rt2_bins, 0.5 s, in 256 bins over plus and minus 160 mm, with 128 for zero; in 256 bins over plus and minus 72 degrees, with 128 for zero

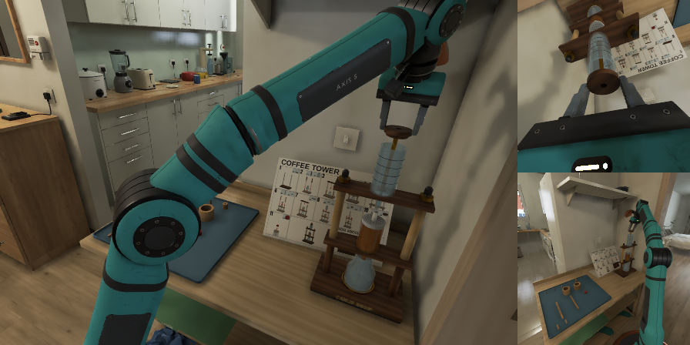R 386 -651 509, 31 -18 -93, 50 87 0, 56. Base. Camera -217 -338 676, 90 -1 -44, 1 -100 4

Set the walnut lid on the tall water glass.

0 128 128 118 128 128 128 147 128 128 128
